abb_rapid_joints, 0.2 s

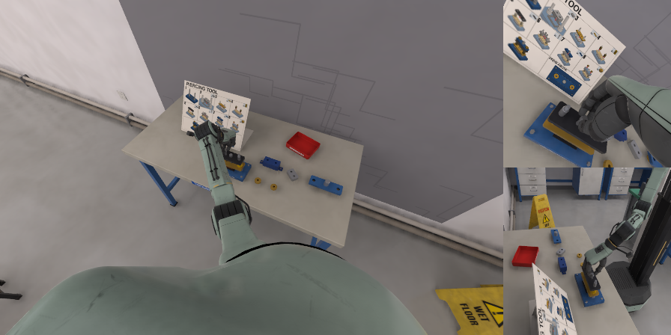R joints -48 35 67 -26 -75 45, 610 477 952, 0 0 -100, 100 7 0, 6, tips 20 43 148, 31 68 150, 8 67 149, -13 52 67. Torso joints 742. Base. Camera 94 36 1713, 51 29 -81, 49 -87 0
MoveAbsJ [-47.7,35.2,66.9,-25.6,-75.0,44.5], vmax, fine, tool0;
g_MoveTo 6.1;
Set_thumb [19.7,42.6,147.9];
Set_index [31.4,68.4,149.7];
Set_middle [7.7,67.3,149.0];
Set_ring [-13.4,52.0,67.1];
Set_torso [742.0];
Set_base [0.0,0.0,0.0];

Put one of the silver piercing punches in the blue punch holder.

MoveAbsJ [-47.7,35.3,67.2,-25.5,-75.4,44.3], vmax, fine, tool0;
g_MoveTo 0.0;
Set_thumb [21.2,55.8,143.5];
Set_index [29.4,59.9,146.7];
Set_middle [7.5,61.8,146.4];
Set_ring [-13.4,51.3,67.5];
